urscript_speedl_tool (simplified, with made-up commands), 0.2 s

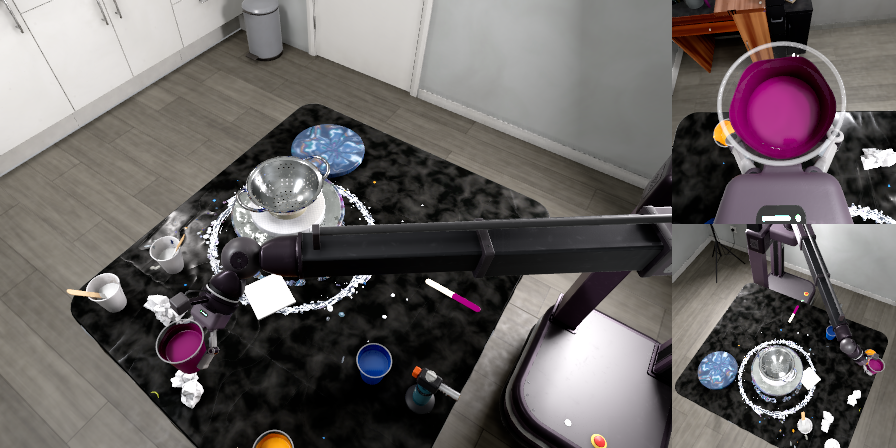R -258 759 304, -50 56 -67, -80 1 60, 60. Camera 1058, 0 79 62, 100 0 0

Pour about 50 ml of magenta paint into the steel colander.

speedl(in_tool([-0.066, 0.101, -0.097, -0.14, 0.01, 0.10]), a=5)
rq_move(41)
